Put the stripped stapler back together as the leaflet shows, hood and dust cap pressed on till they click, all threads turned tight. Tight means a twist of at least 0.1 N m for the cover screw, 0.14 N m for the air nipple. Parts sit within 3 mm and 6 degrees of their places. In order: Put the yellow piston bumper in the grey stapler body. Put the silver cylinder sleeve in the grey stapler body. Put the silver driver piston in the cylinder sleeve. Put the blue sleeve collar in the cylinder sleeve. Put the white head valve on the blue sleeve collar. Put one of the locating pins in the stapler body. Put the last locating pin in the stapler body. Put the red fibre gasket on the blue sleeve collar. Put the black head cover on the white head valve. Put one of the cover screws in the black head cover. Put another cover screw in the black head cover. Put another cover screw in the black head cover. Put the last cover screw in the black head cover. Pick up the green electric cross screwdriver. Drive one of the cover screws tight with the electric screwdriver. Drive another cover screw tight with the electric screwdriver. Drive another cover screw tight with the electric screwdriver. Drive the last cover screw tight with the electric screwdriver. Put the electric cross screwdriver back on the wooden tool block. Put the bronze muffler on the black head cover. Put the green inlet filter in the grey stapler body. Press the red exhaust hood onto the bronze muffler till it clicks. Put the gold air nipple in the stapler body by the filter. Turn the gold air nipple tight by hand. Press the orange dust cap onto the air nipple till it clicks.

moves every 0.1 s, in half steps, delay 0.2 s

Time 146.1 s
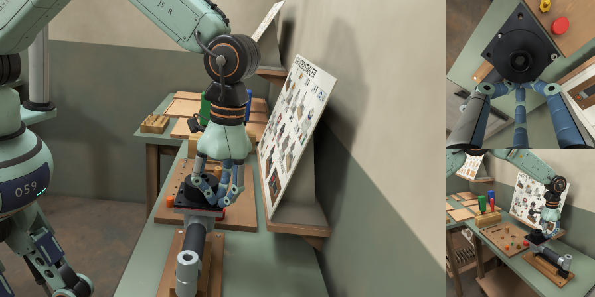C522 R510577387500600500598500520005t500489645i510505646m491505646e439476420

Rt500504498i495496497m505497497
Rt500501500i500499500m501500500
Rt500498500i502501500m498501500
Rt500496500i504502500m496502500
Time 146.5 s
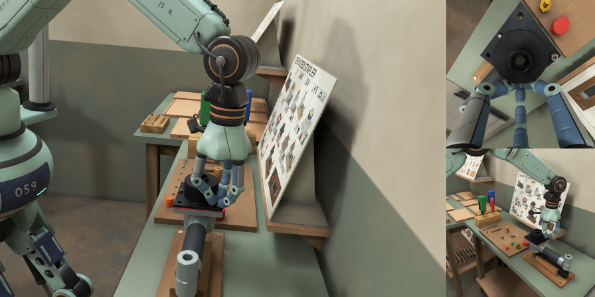C522 R510577387500600500598500520006t500489645i510505646m491505646e439476420

Rt500494500i506503500m494503500
Rt500494500i505503500
Rt500497501
Ri501501500
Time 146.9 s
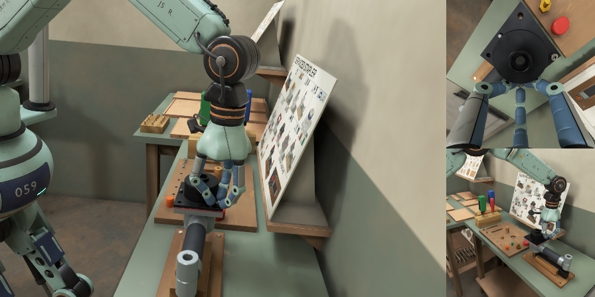C522 R510577387500600500598500520014t500485646i513507646m487507646e439476420

hold
R500498500
R500494500
R500488500
R500466503
